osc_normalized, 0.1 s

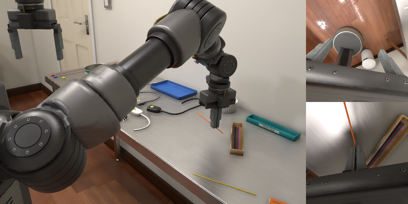R 577 -574 56, 0 0 -100, 47 -88 0, 2. L 453 -58 308, 0 0 -100, 0 -100 0, 110. Camera -246 -455 484, 91 10 -40, 11 -99 0

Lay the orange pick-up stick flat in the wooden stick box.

[-0.054, -0.096, 0.003, -0.002, 0.005, -0.225, 1.00, 0.000, 0.000, 0.000, 0.000, 0.000, 0.000, -1.00]
